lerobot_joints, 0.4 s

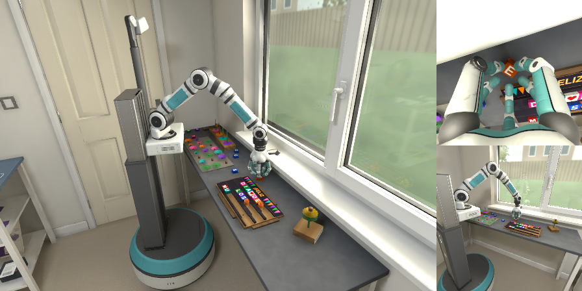R joints 24 43 94 0 43 122, 586 -229 41, 0 0 -100, -83 -56 0, 38, tips 0 -27 146, 26 -9 147, 16 22 147, -16 22 146, -26 -8 147. Torso joints 647. Base. Camera 274 -1388 776, 7 90 -42, 99 -10 -6
{"j1.pos": 23.6, "j2.pos": 43.2, "j3.pos": 94.1, "j4.pos": 0.0, "j5.pos": 42.8, "j6.pos": 122.5, "grip.pos": 24, "thumb_x.pos": 0.0, "thumb_y.pos": -27.3, "thumb_z.pos": 146.0, "index_x.pos": 26.2, "index_y.pos": -8.9, "index_z.pos": 146.8, "middle_x.pos": 15.7, "middle_y.pos": 21.6, "middle_z.pos": 146.6, "ring_x.pos": -16.0, "ring_y.pos": 21.8, "ring_z.pos": 146.1, "little_x.pos": -25.8, "little_y.pos": -8.3, "little_z.pos": 147.1, "t1.pos": 647.1, "forward.pos": 0.0, "left.pos": 0.0, "turn_left.pos": 0.0}

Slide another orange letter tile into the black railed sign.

{"j1.pos": 23.8, "j2.pos": 45.1, "j3.pos": 93.7, "j4.pos": 0.0, "j5.pos": 41.3, "j6.pos": 122.3, "grip.pos": 24, "thumb_x.pos": 0.0, "thumb_y.pos": -26.9, "thumb_z.pos": 146.0, "index_x.pos": 25.9, "index_y.pos": -8.9, "index_z.pos": 146.7, "middle_x.pos": 15.9, "middle_y.pos": 21.7, "middle_z.pos": 146.7, "ring_x.pos": -16.0, "ring_y.pos": 21.9, "ring_z.pos": 146.1, "little_x.pos": -25.9, "little_y.pos": -8.2, "little_z.pos": 147.1, "t1.pos": 647.1, "forward.pos": 0.0, "left.pos": -0.1, "turn_left.pos": 0.0}
